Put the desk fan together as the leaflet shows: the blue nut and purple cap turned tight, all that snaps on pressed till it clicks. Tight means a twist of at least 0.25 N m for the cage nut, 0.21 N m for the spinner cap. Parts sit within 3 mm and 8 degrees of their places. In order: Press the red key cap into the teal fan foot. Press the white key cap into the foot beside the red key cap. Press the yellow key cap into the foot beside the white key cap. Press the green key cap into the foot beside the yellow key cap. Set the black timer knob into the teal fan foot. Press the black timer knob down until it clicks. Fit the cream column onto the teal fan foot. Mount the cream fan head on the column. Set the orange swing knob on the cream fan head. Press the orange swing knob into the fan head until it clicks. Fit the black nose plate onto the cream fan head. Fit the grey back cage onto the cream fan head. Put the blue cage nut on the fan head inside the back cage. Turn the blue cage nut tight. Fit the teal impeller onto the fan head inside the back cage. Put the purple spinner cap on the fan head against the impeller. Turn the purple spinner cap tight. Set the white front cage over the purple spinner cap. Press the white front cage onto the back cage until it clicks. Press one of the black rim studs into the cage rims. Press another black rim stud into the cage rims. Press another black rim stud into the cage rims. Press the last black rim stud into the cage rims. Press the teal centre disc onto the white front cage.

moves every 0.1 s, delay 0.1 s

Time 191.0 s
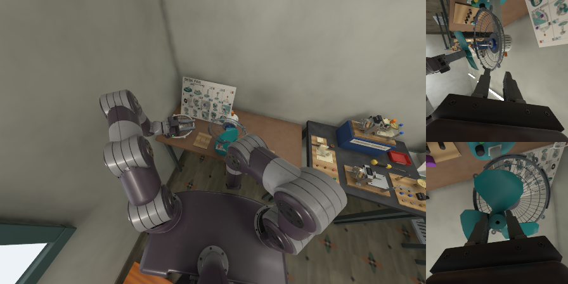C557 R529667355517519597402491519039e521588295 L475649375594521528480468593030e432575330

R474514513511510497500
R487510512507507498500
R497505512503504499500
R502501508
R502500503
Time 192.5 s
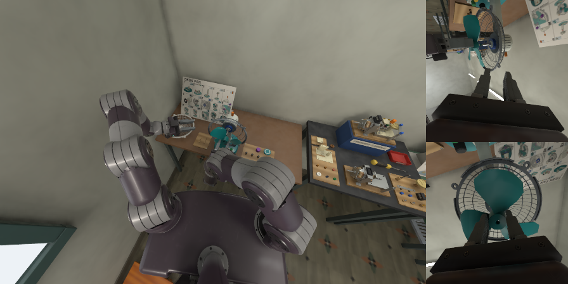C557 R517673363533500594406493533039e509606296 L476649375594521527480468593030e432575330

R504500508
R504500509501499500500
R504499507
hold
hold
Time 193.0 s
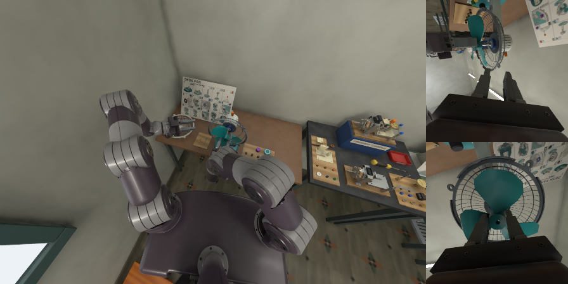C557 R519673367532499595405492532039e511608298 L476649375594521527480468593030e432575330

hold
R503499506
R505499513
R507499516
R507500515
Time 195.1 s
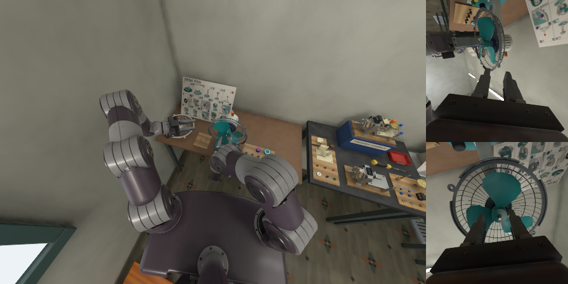C557 R521674366526503597403497526050e514606299 L476649375594521527480468593030e432575330

R535519481482485487500
R544522489480486487500
R549523497479488489500
R550521505479490490500
R545518508478492490500
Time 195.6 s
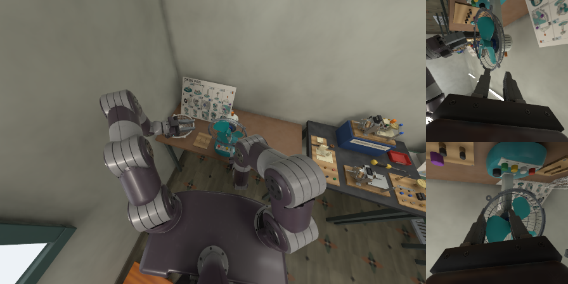C557 R539685357504532595402522497050e535598306 L476649375594521527480468593030e432575330

R537515508477494489500
R531512508477496488500
R528510508476496487500
R527510509476495487500
R526510509476493489500
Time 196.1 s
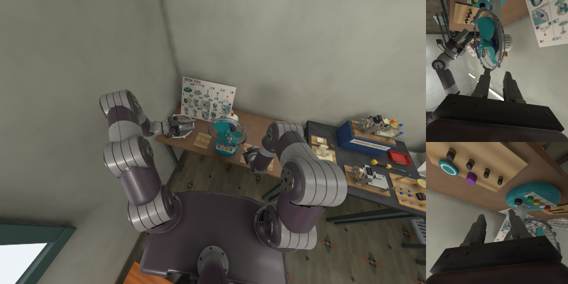C557 R558693361504566575410535474050e555586311 L475649375594521527480468593030e432575330

R525511510475491491500
R525512511475490492500
R524513511475489494500
R523515511476488496500
R522517512477487498500
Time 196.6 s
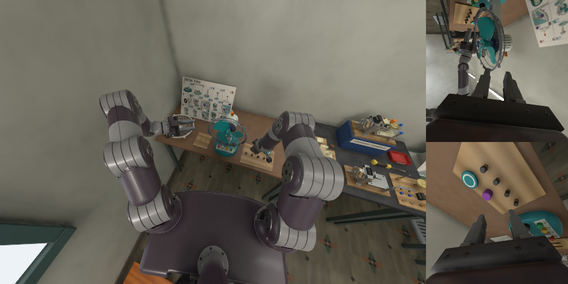C557 R571699367507591541423531444050e562583316 L475649375594521528480468593030e432575330

R520519512478487500500
R517519510480488502500
R513519508484489502500
R509517505489492502500
R505515502494496501500
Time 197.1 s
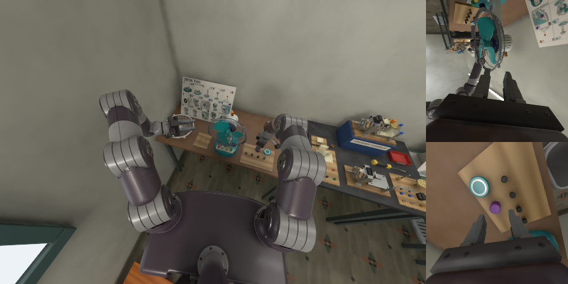C557 R580709374501600506438505422050e568599326 L475649374594521528480468593030e431575329

R502511500498498500500
hold
R500500499500500500500
hold
hold
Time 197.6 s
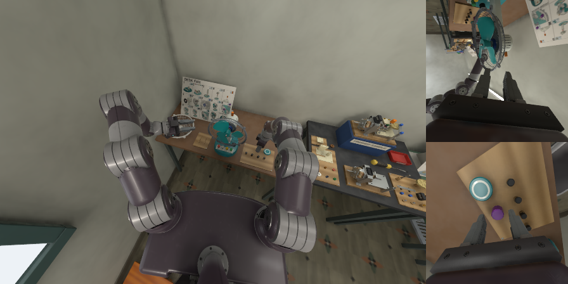C557 R582714375500600500442500419050e570607328 L475649374594521527480468593030e431575329

hold
R499507498501500500492
R498515498
R499518498
R500514499
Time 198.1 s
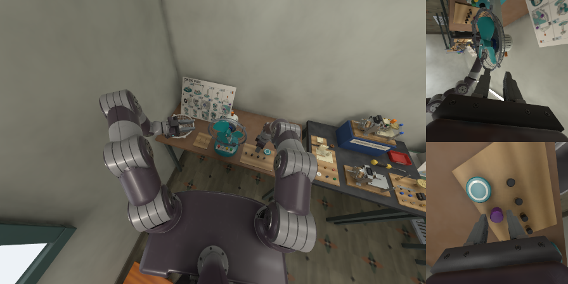C557 R581718375500600500442500419042e570610328 L475649374594521527480468593030e431575329

R500507499
hold
hold
hold
R500499499500500500460
R500499499500500500460
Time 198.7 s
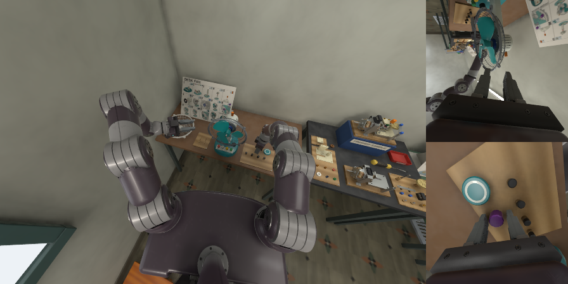C557 R581721374500600500442500419042e569613328 L475649374594521527480468593030e431575329

R500499499500500500463
hold
R501497499
R501486499
R500474499502499499500
R497470497508494497500
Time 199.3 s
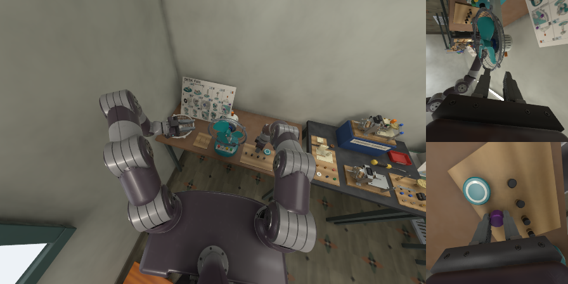C557 R581719374500600501442500419029e569611327 L475649374594521527480468593030e431575329

R494471495515489495500
R492473491520486493500
R489474488521485492500
R486477484521485491500
R483478483521486491500e489477483 Le500502501
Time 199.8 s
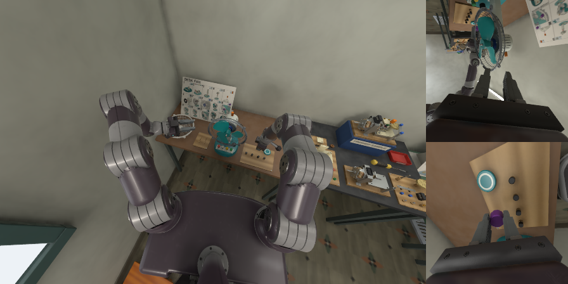C557 R578705371507596528459528413029e566590321 L475649374594521527480468593030e432575329

R480480481522486491500
R476481481523486491500
R473482481523487491500
R471482482524487491500
R469483484524487492500
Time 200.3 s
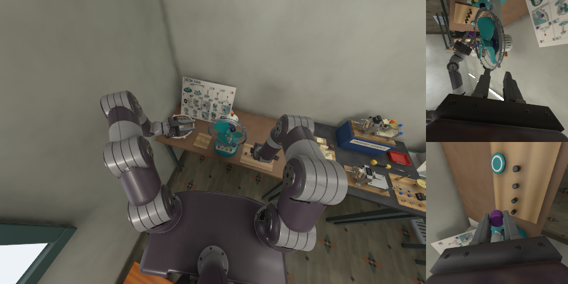C557 R567695362510576564488565425029e559584312 L475649375594521527480468593030e432576330

R467483486524488492500
R464483489522489489500
R462483490519491484500
R459482493515493479500
R457482496512496475500
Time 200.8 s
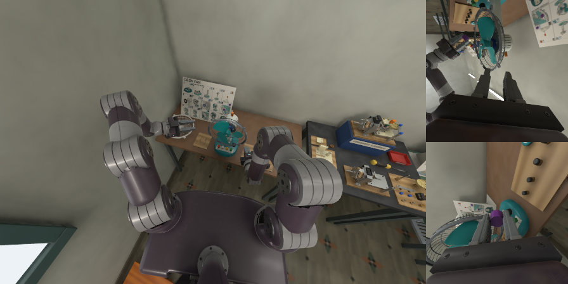C557 R549686355506544589517588455029e545592309 L475649375594521527480468593030e431576330

R454481501511499474500
R452480504512501475500
R456480508513504478500
R462481512513507481500
R474485515512509485500
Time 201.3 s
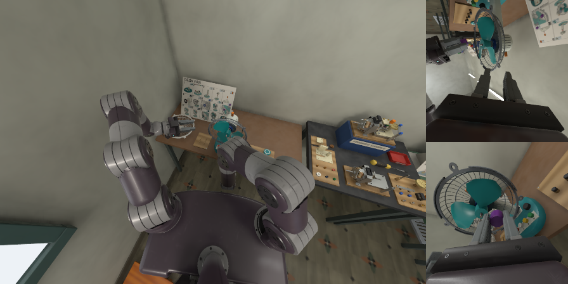C557 R526676357519519596556579474029e515597300 L476649375594521527480468593030e432576330

R486490516510509488500
R496495515506506493500
R502497513
R503498508501500499500
hold
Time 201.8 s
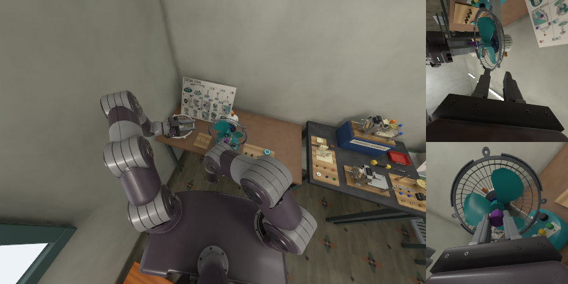C557 R519672365532501595567571477029e508604301 L476650375594521527480468593030e432576329

R501499499
hold
hold
hold
R503500503
R504501506500499501500
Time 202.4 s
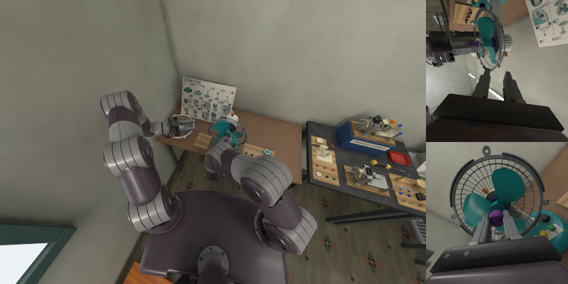C557 R519672366532500595567570477029e508605301 L476649375594521527480468593030e432576330

R503501507
R502500505500499500500
R502499503
hold
hold
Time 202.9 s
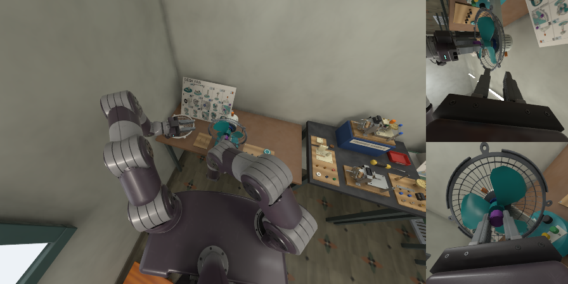C557 R520672369531500595567571478029e510605303 L476649375594521527480468593030e432576330

hold
R501499500
R501498499
R501498500
R502499501
hold
